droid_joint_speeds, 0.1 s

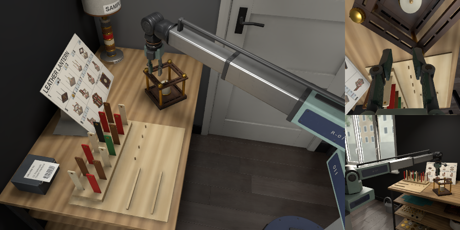R joints 29 95 225 225 0 -95 71, 844 -437 201, 0 0 -100, -99 17 0, 33. Torso joints 626. Base. Camera 604 458 917, 12 -66 -74, -98 -19 1

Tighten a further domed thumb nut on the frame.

[0.03, -0.01, 0.033, 0.033, 0.00, 0.00, -0.73, 0.66, 0.000, 0.000, 0.000, 0.00]
